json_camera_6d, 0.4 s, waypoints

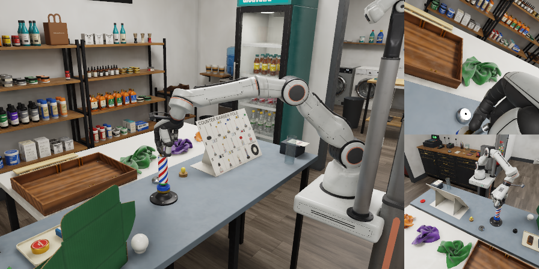R -166 88 1340, -5 96 28, -46 -28 85, 6, tips 24 47 154, 25 83 157, 9 64 89, -14 62 79, -31 60 72. Base. Camera 714, 1 -95 -32
{"arm": {"position": [-0.166, 0.088, 1.340], "rotation": [-0.888, 0.083, -0.452, -0.456, -0.276, 0.846], "gripper": 0.006, "thumb": [0.024, 0.047, 0.154], "index": [0.025, 0.083, 0.157], "middle": [0.009, 0.064, 0.089], "ring": [-0.014, 0.062, 0.079], "little": [-0.031, 0.060, 0.072]}, "base": [0.000, 0.000, 0.000]}

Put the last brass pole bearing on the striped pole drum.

{"arm": {"position": [-0.165, 0.088, 1.340], "rotation": [-0.891, 0.102, -0.443, -0.454, -0.268, 0.850], "gripper": 0.007, "thumb": [0.024, 0.046, 0.154], "index": [0.025, 0.083, 0.157], "middle": [0.009, 0.063, 0.089], "ring": [-0.014, 0.061, 0.079], "little": [-0.031, 0.059, 0.072]}, "base": [0.000, 0.000, 0.000]}
